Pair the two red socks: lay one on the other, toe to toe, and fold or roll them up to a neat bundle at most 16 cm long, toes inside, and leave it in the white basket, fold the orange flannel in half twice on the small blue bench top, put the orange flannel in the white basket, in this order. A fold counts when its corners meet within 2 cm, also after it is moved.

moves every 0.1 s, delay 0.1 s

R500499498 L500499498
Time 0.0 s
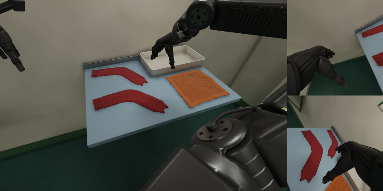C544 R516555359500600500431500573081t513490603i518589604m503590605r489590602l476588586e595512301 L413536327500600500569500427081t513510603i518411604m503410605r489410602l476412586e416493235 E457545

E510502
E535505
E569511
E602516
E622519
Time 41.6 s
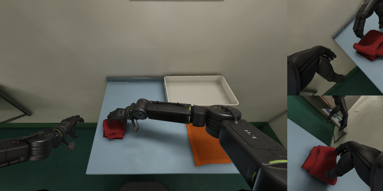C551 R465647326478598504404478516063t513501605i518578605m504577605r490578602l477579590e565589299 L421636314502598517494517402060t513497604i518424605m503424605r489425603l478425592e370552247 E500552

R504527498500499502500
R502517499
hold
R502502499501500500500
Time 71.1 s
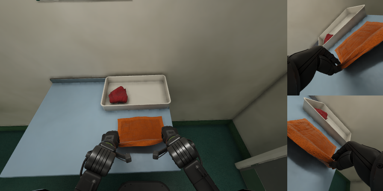C551 R523639305500600505491495599002t513529605i518544606m503543606r490538602l477540592e568618222 L468639300499600505508505400002t514472605i520458605m503457605r490462603l477425592e435616210 E500552

R502528553e496506540 L502529545
R503531549e501503539 L503532541
R503530541e502501533 L503530535e497506532
R503527534 L502527530e489503532
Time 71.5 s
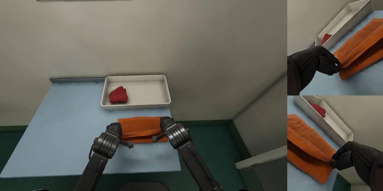C551 R523646321500600505491495600002t513529605i518544606m503543606r490538602l477540592e565620233 L468647313499600505508505400002t514472605i520458605m503457605r490462603l477425592e438619221 E500552

R502523527 L501522524e482501531
R501518522 L500517519e481500527
R500512514 L499511512e486499519
Le491499511
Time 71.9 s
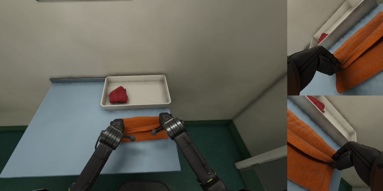C551 R523655330500600505491495600002t512529605i518544606m503543606r490538602l477540592e565620241 L469655321499600505508505400002t514472605i520458605m503457605r490462603l477425592e434620231 E500552

hold
hold
hold
R501493500 L499494500
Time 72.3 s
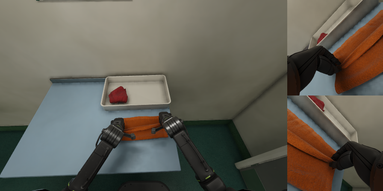C551 R523656332500600505491495599002t513529605i518544606m503543606r490538602l477540592e564620243 L469656323500600505509505401002t514472605i520459605m503457605r490462603l477425592e432620233 E500552

R500486500 L499487500
R501481500 L499482500
R501481500 L499482500
R501488502 L500488502
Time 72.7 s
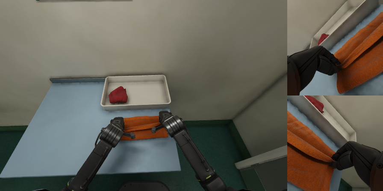C551 R523653332500600505491495599002t512529605i518544606m503543606r490538602l477540592e564620243 L469653323500600505508505400002t514472605i520458605m503457605r490462603l477425592e432620233 E500552

R502496503 L500497504
R502506505 L500507505
R502512505 L499513506
R502515505 L499515505
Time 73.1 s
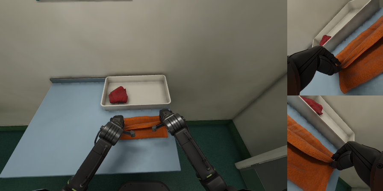C551 R524651333500600505491495599002t513529605i518544606m503543606r490538602l477540592e564620244 L469651324500600505509505400002t514472605i520458605m503457605r490462603l477425592e432620235 E500552

R502514504 L499514504
R502510502 L499510502
hold
hold
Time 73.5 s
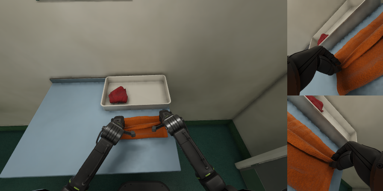C551 R524655334500600505491495599002t513529605i518544606m503543606r490538602l477540592e564620244 L469655325500600505508505400002t514472605i520458605m503457605r490462603l477425592e432620235 E500552

hold
hold
R501500502503500500500t501514495i499493497m500498498r499503500l499503500 L499501501502500500500t500487496i497507497m501501499r499497500
R501499503505500500500t500501498i500506500m500510500r499512502l497512502 L499500502505500501500t499499499i499494501m500490501r499488502l500501500
R501499503507500500500t500486500i500519501m500521501r499524501l499526501 L499500503507500501500t498514500i500477502m500478501r499473501l501504500
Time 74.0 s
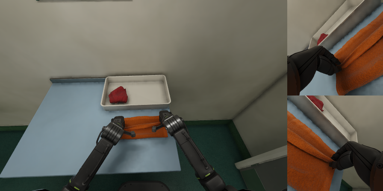C551 R524656334499600506491494599002t513529605i517544606m503543606r489539602l476540592e564620244 L469656326500600506508506401002t514472605i519458605m503457605r489461603l477425592e432620235 E500552

R501498503507500501500t500480500i500527500m500521500r500525500l501526499 L499500503507500501500t498519500i500475500m500476500r500475500l500502500
R500499503507500501500t500480500i500520499m500514499r501516499 L500500503507500500500t499519499i498480498r500484499
R499499503507500501500t500490499i500509498m500509498r501508499l501509498 L500499503507500500500t500509499r501495499l500498499
R499499503508500501500t500495499m500505499r501505499l501504499 L500499503508500501500i499496499r501495499l500497499
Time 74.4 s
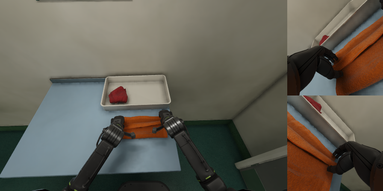C551 R524656336499599513491487599042t513512605i517568606m503565606r489565603l476568592e565620242 L469656327499599513508513401043t513488605i518434606m503433606r489435603l477431593e432620233 E500552

R499499503508500501500l501502500 L500499502508500501500t500501500i500499500
R500499503508500501500 L500499502508500501500
R500499502508500501500 L500499502508500500500
R500499502508500501500 L500499503508500500500
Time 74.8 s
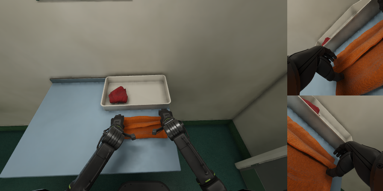C551 R524655337498598521491479597050t513508604i518570605m503570605r490570602l477572592e564621240 L469656328498598521508521403050t513492604i517430605m503430606r490430602l478431593e432620231 E500552

R500499502508500500500t500501500 L500499503508500500500t500499500
R500499503507500500500 L500499503507500501500
R500499503507500500500 L500500503507500501500
R500500503507500501500t500501501e501500496 L500500503507500501500t500499500
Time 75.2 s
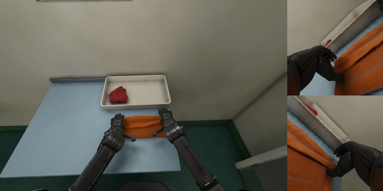C551 R524655338497596529491471595049t513508604i518570605m503570605r490570602l477572592e564621238 L469655330498596529508529405050t512492604i517430605m503430606r490430602l478431593e433620230 E500552

R499499503507500501500e503500498 L500499503507500500500
R499493504504500500500 L499493504504500500500t500499501
R499486507500500500500t500501500 L499486506500500500500
R500478510495501500500 L499478509496500500500
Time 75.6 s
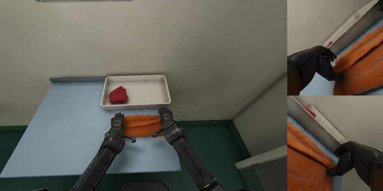C551 R524654340497593536492464593049t513508605i518570605m503570605r490570602l477572592e564621237 L469655331497593535508536407049t512491604i517430605m503430606r490430602l478431593e434620229 E500552

R500473510493500500500 L498473511493500500500
R500470507493498499500 L497470508493502500500t500500499e489499522
R501471502495494499500 L495471504495506500500
R504477496496489499500 L491476498496511500500
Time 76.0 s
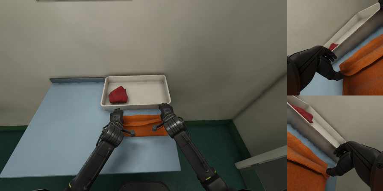C551 R524647343497595530492470595048t513509605i518570605m503570605r490570602l477572592e566620243 L468647334497595530508530405048t512491605i517430605m503430606r490430602l478430593e432620234 E500552

R507484492496484499500 L486484495496516500500
R509490491496481499500 L483490494495519500500
R509494491495481499500 L483494494495520500500
R508496491496482499500 L484496494495518500500
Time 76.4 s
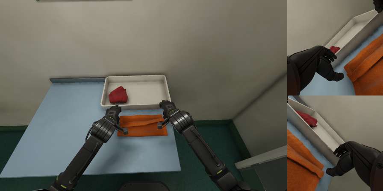C551 R525641341495597525477474594048t513509605i518570605m503570605r490570602l477572592e575617247 L465641333501597526494526404049t512491604i517430605m503430606r490430602l478430593e421617238 E500552

R507497492496485499500 L487496495496516500500
R505498494497490500500 L491497496
L495498497499506500500
hold
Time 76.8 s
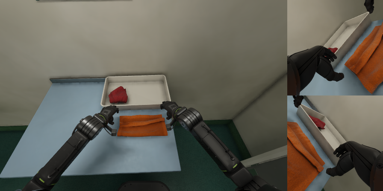C551 R527640338492598520461479590048t513509605i518570605m503570605r490570602l477572592e585613250 L460640332505598520476521405049t512491604i517430605m503430606r490430602l478430593e408612240 E500552

R501499499500499500500
hold
hold
hold
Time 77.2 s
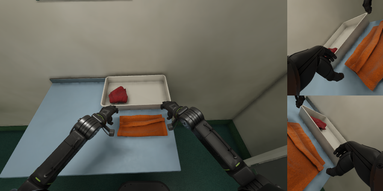C551 R528640338491598519459479589048t513509605i518570605m503570605r490570602l477572592e586612250 L460640331506598520474521406049t512491604i517430605m503430606r490430602l478430593e407611240 E500552

hold
hold
R499500499
R498500499
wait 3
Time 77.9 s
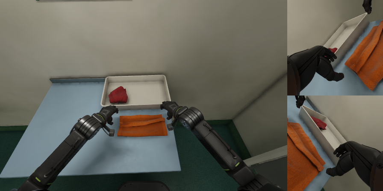C551 R527640338491598519459479589048t513509605i518570605m503570605r490570602l477572592e586612250 L460640331506598520474521406049t512491604i517430605m503430606r490430602l478430593e407611240 E500552

hold
R498502496500503500500t500505500i500494500m500495500r500494500l500495500 L504503496500497500500t500494500i500506500m500506499r500505500l499499499
R496505493500506500500t500511500i500488500m500489500r500489500l500489500 L509506493500495500500t500488500i500511500m500512499r500511500l499505499
R493507489500509500500t500512500i500488500m500488500r500488500l500489500 L513508489499492500500t500488500i500512500m500512500r500512500l499505499
R492508487500510500500t500511500i500489500m500488500r500488500l500489500 L515509487499491500500t500489500i500512500m500512500r500512500l500504498
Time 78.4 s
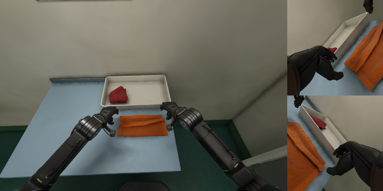C551 R527641338492598519461480590038t513514605i518564605m503565605r490564602l477566592e585613249 L461641331505598520476521405038t512486604i517436605m503436605r490435602l477432594e409612239 E500552

R491510486499512500500t500501499i500499500m501500500r500495500l500495500 L516510485500489500500t500492500i500505500m500505500r500506500l500506499
R490511485499513499500t500506498i500497499m500498499r500496500l500495500 L518511484500489500500t500498500i500505500m500504500r500504500l500509500
R489512485499514499500t500503500i500497500m500497500e474511481 L518512484500488501500t500498500l500504500
R489512485500513499500 L518513485499489501500i500503499l500504500
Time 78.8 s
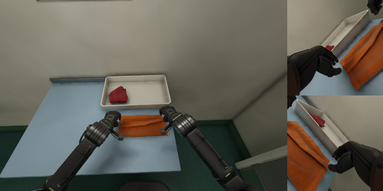C551 R524644334494598519473480594021t513522604i518556605m503557605r490554602l477556592e577617244 L466644327503598520487520403017t512475604i517446605m503446605r490446602l477441592e418616234 E500552

R490512486500513500500t500502501 L516514486499489501500t500499500i500501500
R491513487500512500500t500503500i500499500 L515514487499490500500t500498500i500501500m500501500
R492515488499511500500t500501500m500499500 L512515489500492500500t501494498i500503499m500502499l500501500
R494516490499509500500 L510515491500493500500t500499500i500499500m501500500
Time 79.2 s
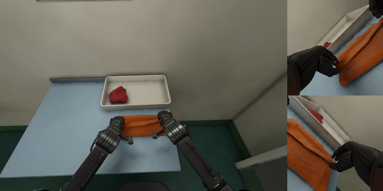C551 R521648330497598519487481597014t513526605i518553605m503553605r490553602l477554592e569620238 L471649322500598519499519402014t513474604i517448605m503448605r490447602l477445592e428619229 E500552

R495516493500507500500e488502491 L506516493500495500500m500499500
R497516495500505500500e495501496 L504515495500496500500
R498515497500504500500e501500500 L502514497500497500500
R499514498e503499503 L501512498
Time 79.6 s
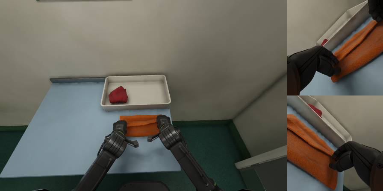C551 R519653327499598519496481598013t513527604i518552605m503552605r490553602l477554592e564620234 L473654320499598519505519402013t513473604i517448605m503448605r490447602l477445592e433620226 E500552

Re504499503 L501509499
R500505499
L500502499
Lt500501500
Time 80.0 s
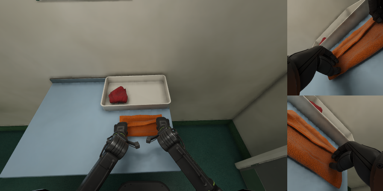C551 R519657327499598519498481598013t513527604i518552605m503552605r490553602l477554592e565620235 L474657320499598519507519402013t513473604i517448605m503448605r490447602l477445592e434620225 E500552

hold
hold
R500501501497500499500t500492500i500506500m500506500r500506500l500506500 L499501502497500500500t500508501i500494500m500494500r500494500l500494500
R500501503495500499500t500484500i500511500m500512500r500509500l500510500 L499501503495500500500t500516500i500489500m500489500r500489500l500490500
R500501504494500500500t500476499i500516500m500516500r500512500l501512500 L500501505494500500500t500524499i500484500m500486500r500485500l500486500
